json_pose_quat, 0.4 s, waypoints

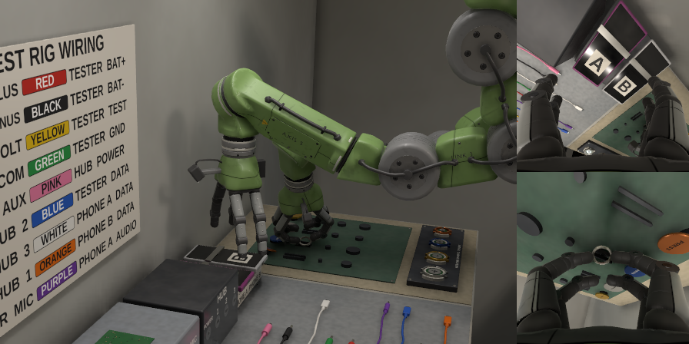R 496 65 824, 15 -35 -92, 68 72 -17, 21, tips 18 -19 131, 18 18 131, -18 12 128, -18 -14 128. L 434 357 932, 1 0 -100, 88 -48 1, 126, tips 18 74 147, 18 -74 147, -18 -74 147, -18 74 147. Base. Camera -363 1279 1412, 61 -74 -29, -77 -64 2
{"right": {"position": [0.496, 0.065, 0.824], "rotation": [0.134, 0.349, 0.917, -0.142], "gripper": 0.021, "thumb": [0.018, -0.019, 0.131], "index": [0.018, 0.018, 0.131], "middle": [-0.018, 0.012, 0.128], "ring": [-0.018, -0.014, 0.128]}, "left": {"position": [0.434, 0.357, 0.932], "rotation": [0.004, 0.860, 0.510, 0.002], "gripper": 0.126, "thumb": [0.018, 0.074, 0.147], "index": [0.018, -0.074, 0.147], "middle": [-0.018, -0.074, 0.147], "ring": [-0.018, 0.074, 0.147]}, "base": [0.000, 0.000, 0.000]}

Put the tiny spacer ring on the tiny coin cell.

{"right": {"position": [0.491, 0.058, 0.832], "rotation": [0.127, 0.340, 0.921, -0.139], "gripper": 0.007, "thumb": [0.018, -0.015, 0.129], "index": [0.018, 0.012, 0.128], "ring": [-0.018, -0.013, 0.128]}, "left": {"rotation": [0.004, 0.860, 0.510, 0.003]}}
